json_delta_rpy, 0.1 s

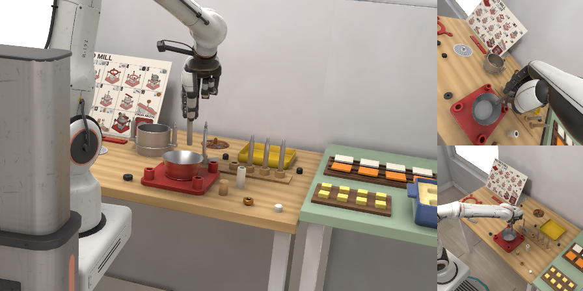R 580 -151 200, 2 -1 -100, 97 25 2, 3, tips 21 54 176, 34 82 178, 8 76 177, -15 61 79, -31 60 72. Base. Camera -944 -441 596, 95 13 -30, 16 -98 8

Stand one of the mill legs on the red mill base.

{"arm": {"position": {"x": -16.4, "y": 17.6, "z": 0.0}, "grip": 0.00}}
